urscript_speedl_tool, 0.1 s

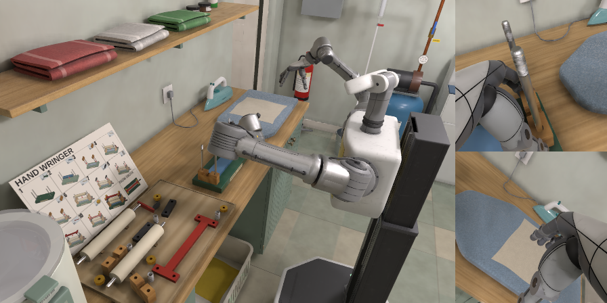R 352 642 1626, 0 100 0, -93 0 35, 104, tips 9 -10 133, 25 112 135, 7 113 135, -11 113 131. L 51 819 1323, 17 92 36, 90 0 -43, 81, tips 11 -3 134, 26 -100 136, 7 -100 135, -11 -47 60. Base. Camera 1747, 1 54 84, 100 -3 0

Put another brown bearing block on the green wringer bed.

speedl(in_tool([0.000, 0.000, 0.000, 0.00, 0.00, 0.00]), a=5) # right
rq_move(0) # right
set_thumb([0.000, 0.000, 0.000]) # right
set_index([0.000, 0.000, 0.000]) # right
set_middle([0.000, 0.000, 0.000]) # right
set_ring([0.000, 0.000, 0.000]) # right
speedl(in_tool([0.000, 0.000, 0.000, 0.00, 0.00, 0.00]), a=5) # left
rq_move(54) # left
set_thumb([0.000, 0.070, 0.000]) # left
set_index([0.000, -0.041, 0.000]) # left
set_middle([-0.001, -0.040, 0.000]) # left
set_ring([0.000, 0.000, 0.000]) # left
set_base([0.000, 0.000, 0.00])
